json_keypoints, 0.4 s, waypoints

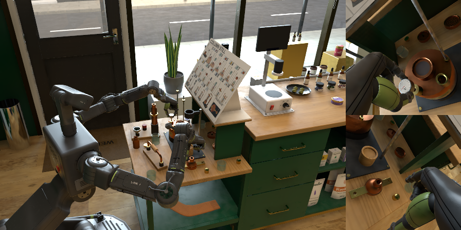R 521 -278 152, 0 0 -100, 96 26 0, 72, tips 15 -12 123, 15 106 124, 6 44 75, -10 40 67, -21 39 59. L 643 79 164, 0 1 -100, -98 20 0, 13, tips 16 -28 124, 16 -67 125, 6 -45 63, -10 -43 56, -22 -41 51. Base. Camera -263 -1205 1074, 50 70 -50, 81 -59 -1
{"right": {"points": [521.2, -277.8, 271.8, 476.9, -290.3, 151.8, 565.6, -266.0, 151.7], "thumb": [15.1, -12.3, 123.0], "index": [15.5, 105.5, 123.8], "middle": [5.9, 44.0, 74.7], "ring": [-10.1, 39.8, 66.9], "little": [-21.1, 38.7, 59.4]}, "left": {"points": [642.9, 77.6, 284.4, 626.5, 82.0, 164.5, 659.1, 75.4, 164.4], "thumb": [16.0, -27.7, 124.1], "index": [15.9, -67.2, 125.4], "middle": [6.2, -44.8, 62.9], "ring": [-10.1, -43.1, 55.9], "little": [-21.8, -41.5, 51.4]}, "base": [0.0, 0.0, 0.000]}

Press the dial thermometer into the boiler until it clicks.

{"right": {"points": [521.4, -277.9, 271.6, 477.0, -290.4, 151.7, 565.7, -266.1, 151.6], "thumb": [14.9, -12.0, 123.1], "index": [15.7, 105.6, 124.2], "middle": [5.9, 44.0, 74.6], "ring": [-10.2, 39.5, 67.2], "little": [-21.6, 38.5, 59.9]}, "left": {"points": [642.8, 78.5, 274.9, 633.0, 81.5, 154.9, 652.6, 77.5, 154.9], "thumb": [20.9, -65.8, 107.0], "index": [21.9, -28.4, 106.4], "middle": [6.2, -44.9, 62.9], "ring": [-10.2, -43.4, 55.6], "little": [-21.1, -40.6, 52.2]}, "base": [-0.1, -0.1, 0.000]}
